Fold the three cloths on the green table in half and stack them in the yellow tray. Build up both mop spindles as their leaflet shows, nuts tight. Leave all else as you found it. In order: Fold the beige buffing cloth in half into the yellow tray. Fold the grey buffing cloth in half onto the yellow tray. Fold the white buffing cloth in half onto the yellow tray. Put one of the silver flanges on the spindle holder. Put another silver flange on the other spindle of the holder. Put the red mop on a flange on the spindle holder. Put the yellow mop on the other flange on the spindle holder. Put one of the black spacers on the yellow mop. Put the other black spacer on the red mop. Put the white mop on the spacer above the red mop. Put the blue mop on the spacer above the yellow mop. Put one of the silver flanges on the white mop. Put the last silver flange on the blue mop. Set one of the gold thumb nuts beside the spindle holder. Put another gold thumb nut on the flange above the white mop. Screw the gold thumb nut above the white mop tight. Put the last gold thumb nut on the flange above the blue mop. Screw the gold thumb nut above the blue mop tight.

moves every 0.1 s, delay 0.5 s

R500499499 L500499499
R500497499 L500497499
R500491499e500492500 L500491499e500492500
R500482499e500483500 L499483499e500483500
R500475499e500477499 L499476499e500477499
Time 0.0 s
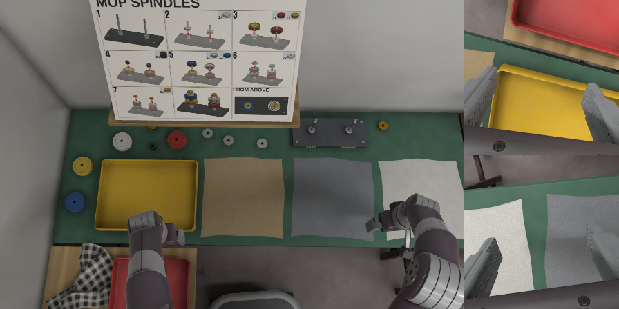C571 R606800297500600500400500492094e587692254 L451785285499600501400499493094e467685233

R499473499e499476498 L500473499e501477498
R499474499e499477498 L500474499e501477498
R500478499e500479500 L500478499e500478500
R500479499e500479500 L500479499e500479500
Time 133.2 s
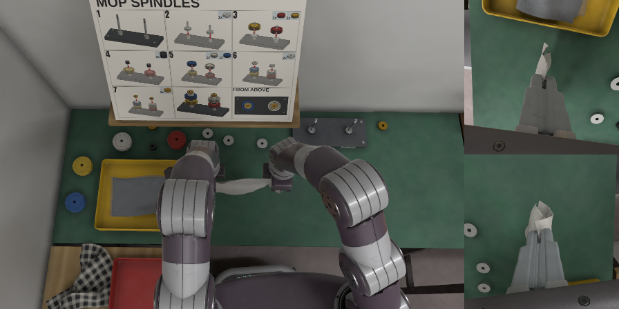C571 R528781324500600500498500400002e548667288 L482781325500600500501500600002e480669283

hold
hold
R501499499 L500499499
R502499499 L499499499
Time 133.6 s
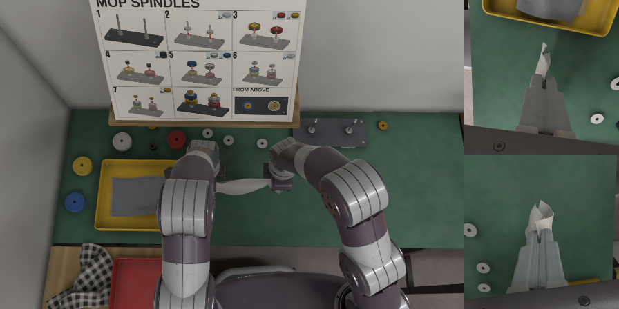C571 R528781324500600500498500400002e548667288 L482781325500600500501500600002e480669283

hold
R502499499 L499499499
L499499499
R502500499 L499499499
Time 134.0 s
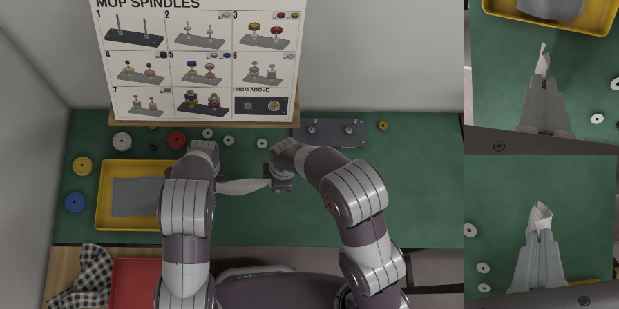C571 R528781324500600500498500400002e548667288 L482781325500600500501500600002e480669283

R502500499 L499500499
R502499499 L498500499
hold
R500499499 L501499499
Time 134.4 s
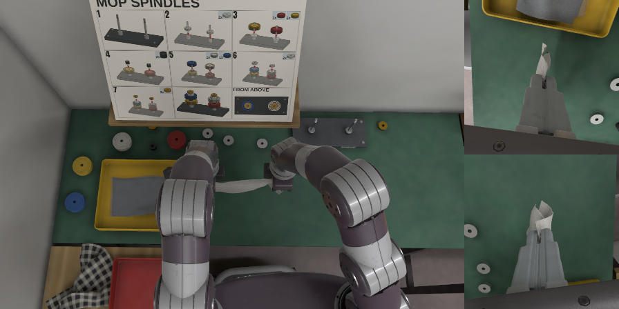C571 R529781324500600500498500400002e548667288 L482781325500600500501500600002e480669283

hold
hold
hold
hold
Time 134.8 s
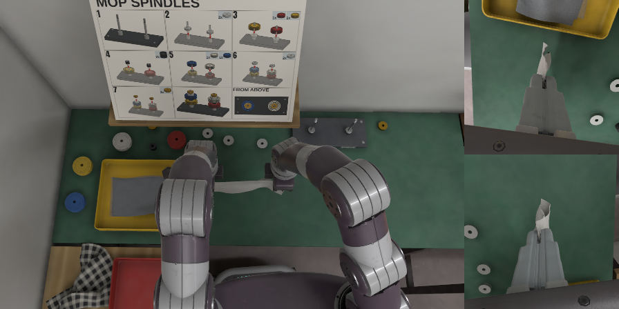C571 R529781324500600500498500400002e548667288 L481781325500600500501500600002e480669283

hold
hold
hold
hold
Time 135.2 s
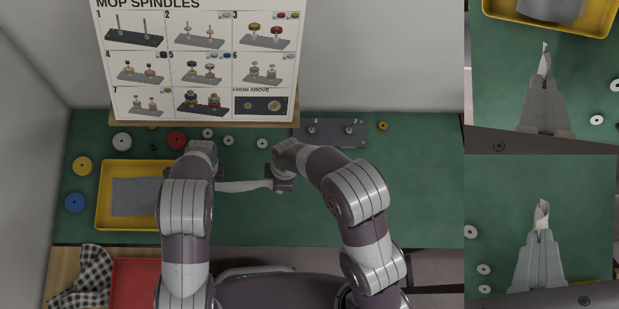C571 R529781324500600500498500400002e548667289 L481781325500600500501500600002e480669283

hold
hold
hold
hold
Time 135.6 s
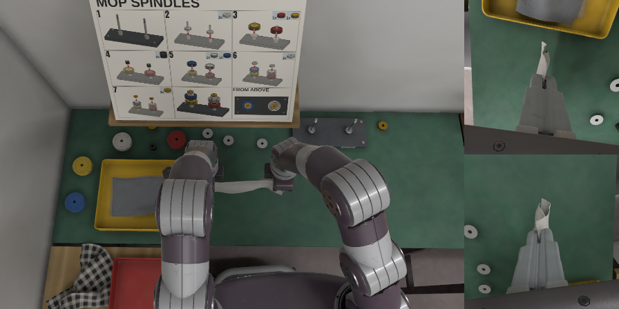C571 R529781324500600500498500400002e548667289 L481781325500600500501500600002e480669283

hold
hold
R498499499 L498499499
R495499500501499500500 L495499500
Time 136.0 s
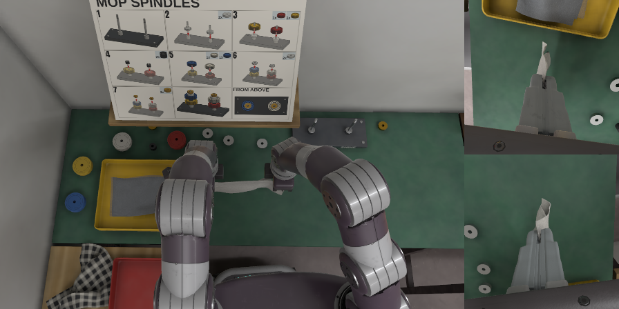C571 R529781324500600500498500400002e548667289 L481781325500600500501500600002e480669283

R490499500502499500500 L490499500501500501500
R486499500504500500500 L486499500502500501500
R480499500505500500500 L481498500503500500500
R476499501505500500500 L476498501503500500500
R471500501506500500500 L472498501503500500500
R469500502507500501500 L469499502503500500500
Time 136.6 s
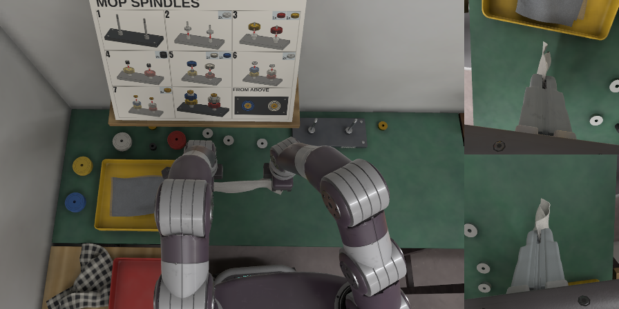C571 R527781324500600501499501400002e547667288 L480781325500600500501500600002e479669283

R468499502507500501500 L468499502504500501500
R468499502506500500500 L468498502504500501500
R468499503506500500500 L469498502504500501500
R469499504507500501500 L469499504503500500500
